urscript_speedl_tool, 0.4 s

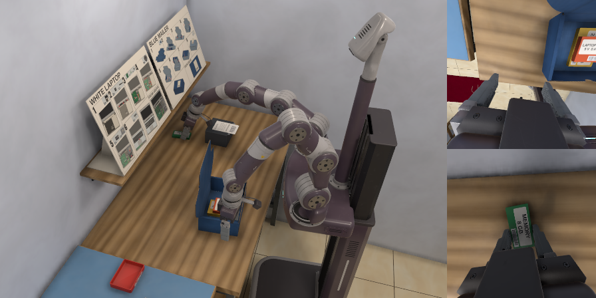R -132 1357 1805, -33 94 5, 16 0 99, 46. L 76 1237 1103, 0 100 0, 34 0 94, 94. Base. Camera 2174, 3 62 78, 100 -4 0

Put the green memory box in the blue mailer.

speedl(in_tool([0.000, -0.001, -0.001, 0.00, -0.01, 0.00]), a=5) # right
rq_move(145) # right
speedl(in_tool([0.000, 0.000, 0.000, 0.00, 0.00, 0.00]), a=5) # left
rq_move(0) # left
set_base([0.000, 0.000, 0.000])
